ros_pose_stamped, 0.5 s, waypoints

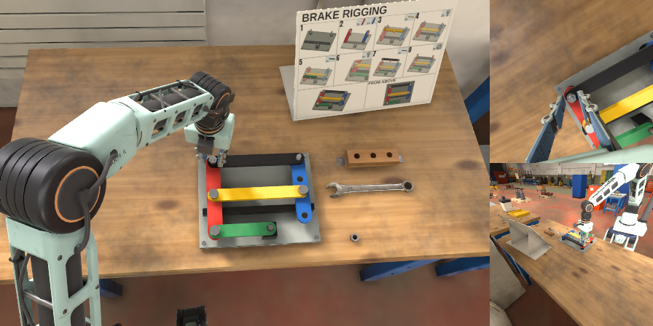R 477 -279 930, 0 -1 -100, -41 -91 0, 31. Base. Camera 76 -222 1812, 38 -14 -91, -23 -97 5
pose: {position: {x: 0.4767, y: -0.2789, z: 0.9300}, orientation: {x: 0.978, y: -0.210, z: 0.002, w: 0.003}}
gripper: {position: 0.0313}
base: {forward: 0.0000, left: 0.0000, turn_left: 0.000}

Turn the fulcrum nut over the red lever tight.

pose: {position: {x: 0.4769, y: -0.2793, z: 0.9297}, orientation: {x: 0.998, y: 0.066, z: 0.002, w: 0.002}}
gripper: {position: 0.0311}
base: {forward: 0.0001, left: -0.0001, turn_left: 0.000}
